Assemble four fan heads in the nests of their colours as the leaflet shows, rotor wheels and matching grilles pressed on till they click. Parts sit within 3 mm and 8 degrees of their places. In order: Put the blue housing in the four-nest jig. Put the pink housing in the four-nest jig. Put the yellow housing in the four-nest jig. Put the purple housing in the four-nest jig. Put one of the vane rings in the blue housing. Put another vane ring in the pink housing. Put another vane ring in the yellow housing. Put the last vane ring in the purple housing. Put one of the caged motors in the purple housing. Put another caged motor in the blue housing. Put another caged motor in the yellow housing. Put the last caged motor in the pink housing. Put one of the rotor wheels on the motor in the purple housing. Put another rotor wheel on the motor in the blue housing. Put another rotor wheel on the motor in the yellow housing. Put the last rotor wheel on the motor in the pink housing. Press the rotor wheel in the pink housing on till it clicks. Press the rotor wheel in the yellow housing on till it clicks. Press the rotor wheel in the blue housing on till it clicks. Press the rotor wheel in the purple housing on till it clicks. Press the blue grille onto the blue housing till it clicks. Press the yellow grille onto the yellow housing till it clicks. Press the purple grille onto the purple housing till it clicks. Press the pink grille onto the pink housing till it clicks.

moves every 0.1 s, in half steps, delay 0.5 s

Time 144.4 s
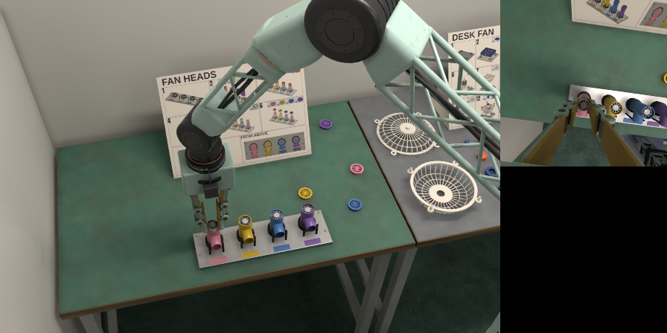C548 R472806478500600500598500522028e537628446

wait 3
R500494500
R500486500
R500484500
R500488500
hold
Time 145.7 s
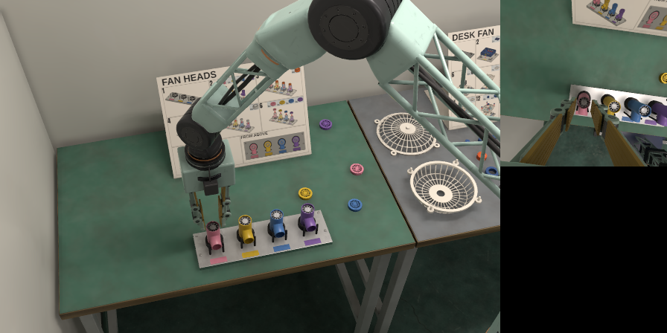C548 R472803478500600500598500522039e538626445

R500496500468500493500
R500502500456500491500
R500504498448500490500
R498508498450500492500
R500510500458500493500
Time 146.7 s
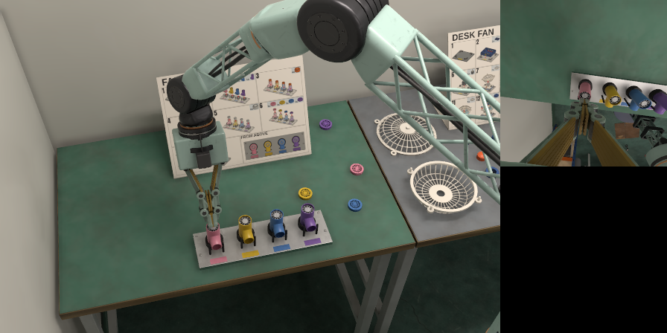C548 R472802478511590457598499522000e536646466

R500518500
R500516500
R502520498500500500500
R502520498
hold
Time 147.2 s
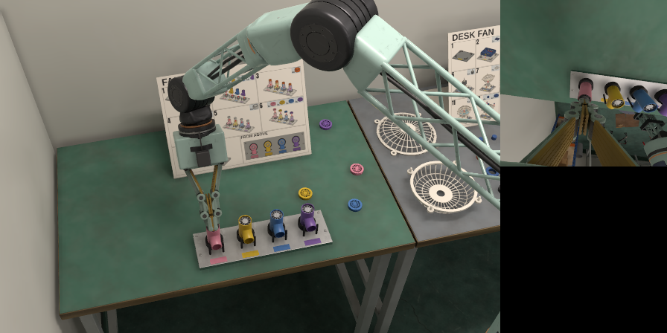C548 R472807478511587452598500522000e534653470

hold
R502502498
R506488499
R531476505
R559472513
R580480519
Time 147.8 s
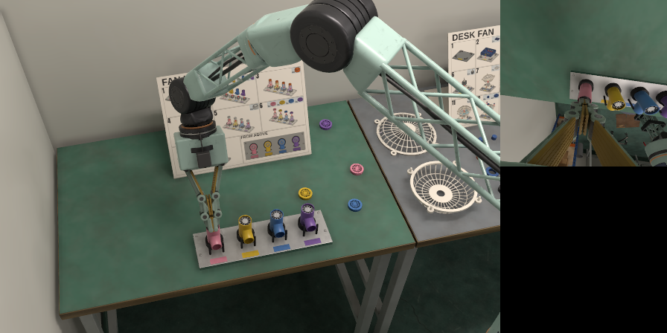C548 R472807478510587451598500521000e534654470

R586492520
R565504516
R538512508
R512518502
R504518501
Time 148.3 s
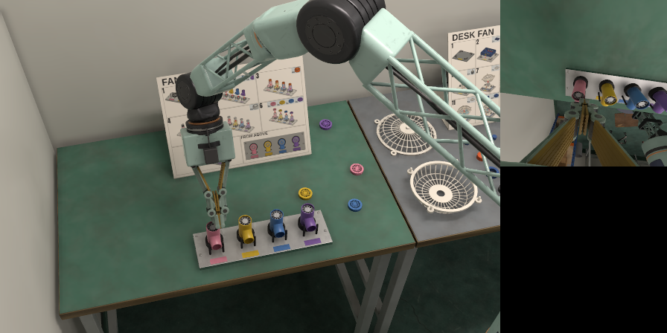C548 R480803479510587452598501521000e541645472

R500520500
R500520500
R498516500
R500518500
R500520500
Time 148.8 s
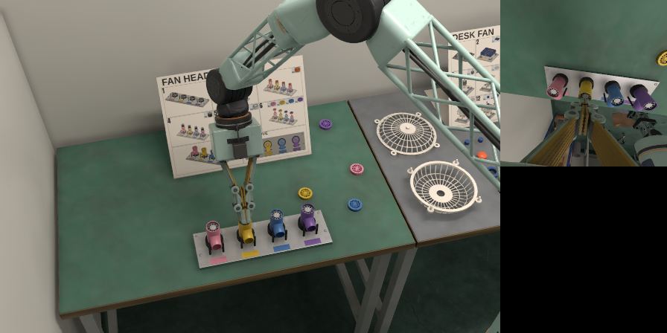C548 R493805482510587451598501521000e545643475

hold
hold
R500502500
R504488501
R531476505
R559472513
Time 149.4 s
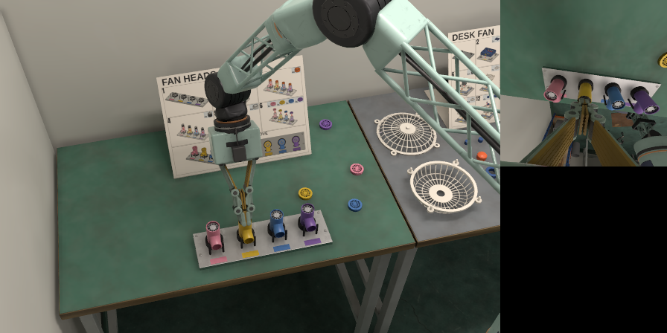C548 R493807482511587451598500522000e544645476

R582482519
R586492520
R567504513
R536512508
R514518502
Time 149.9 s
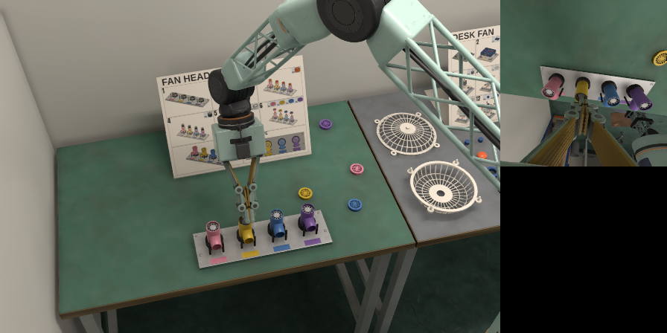C548 R499803483510587452598500521000e548639476

R504520501
R500520500
R498520500
R500516500
R500520498
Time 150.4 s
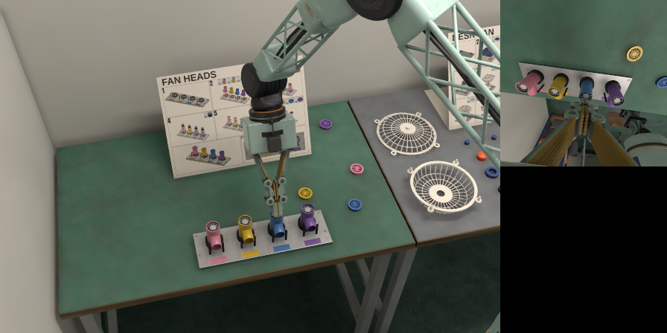C548 R514805487510587451598501521000e556635481

R500520498
hold
hold
R500502498
R504488499
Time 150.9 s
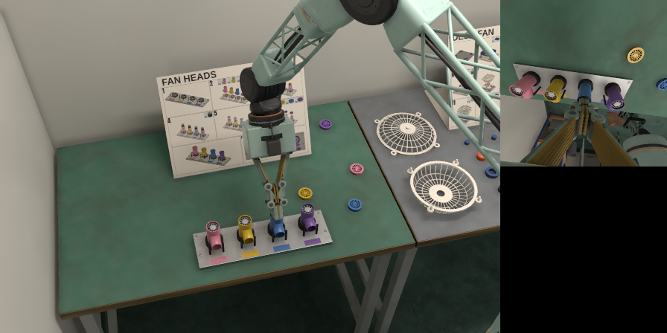C548 R513807487511587451598500522000e554638482

R531476505
R559472513
R580480519
R586494520
R565504516
R536512508
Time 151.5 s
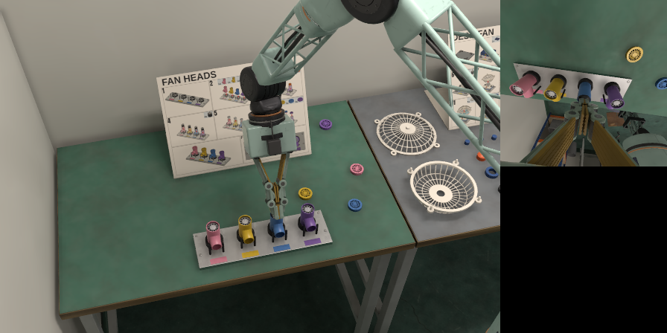C548 R516805487511587452598500522000e556635481

R515518504
R506520501
R500522500
R498520498
R498516500
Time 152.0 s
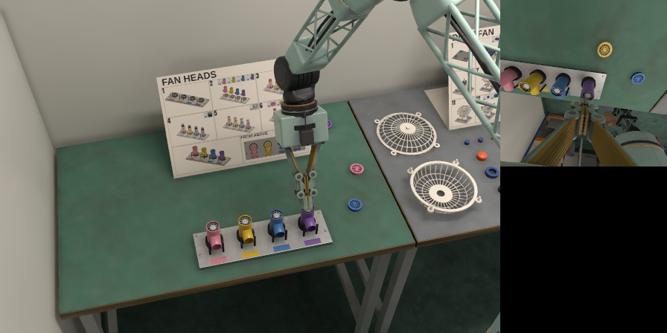C548 R534803491509587451598501521000e567629486

R498518500
R500520500
R500516498
R500504498
R500490498
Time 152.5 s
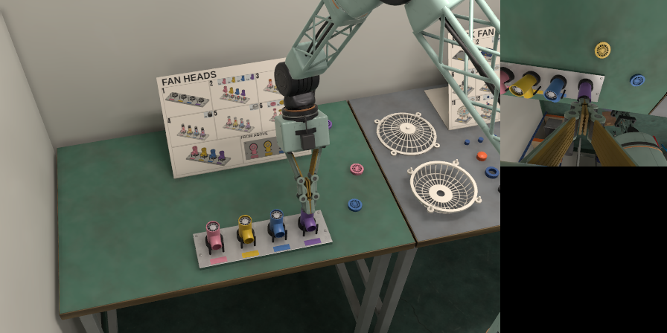C548 R534807491511587451598500522000e565632488

R500476498
R500468500
R500478500
hold
hold
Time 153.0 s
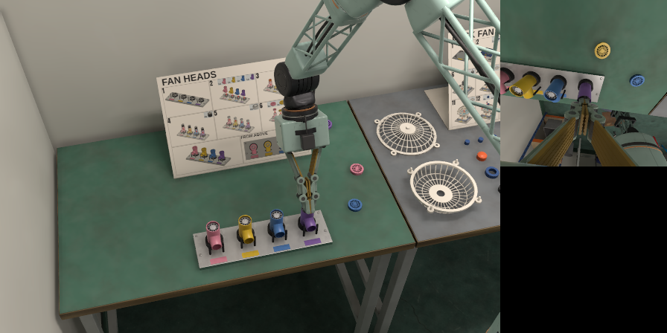C548 R534806491511587452598500522000e566632487

R509494507502500500540
R525488514509500503540
R555494525521500505540
R581506539536500508540
R595518547544500509540
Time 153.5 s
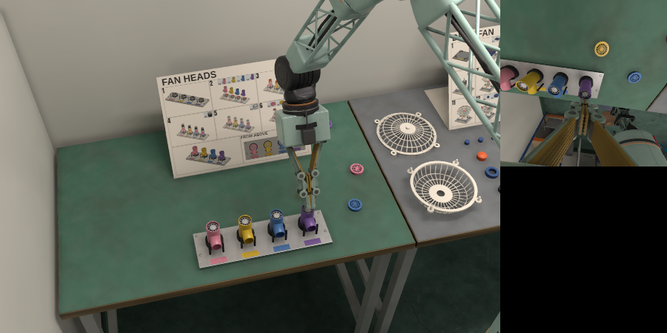C548 R534802491511587452598500521000e567628486

R599526551546498509531
R593540548546498507500
R584550541541500503500
R557556527529500501500
R531558513
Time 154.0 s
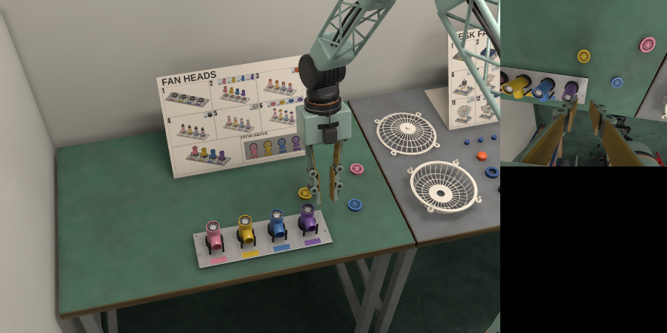C548 R551803499505596472598501521046e579616483

R513548504
R505534503
R502516500
R500506500
R500500500502500500500
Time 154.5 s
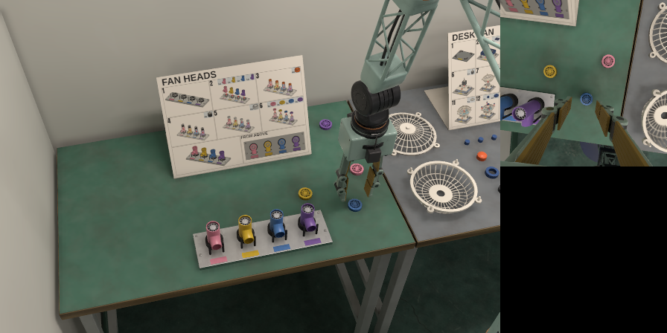C548 R569816509499600499598502521063e585617488

hold
hold
R500508500
R498518502
R498524502
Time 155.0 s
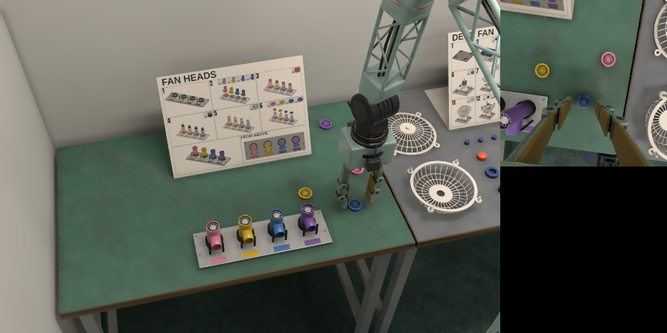C548 R569821509500600500598500522063e583620490

R500522500
R500516500
R500510500
hold
hold
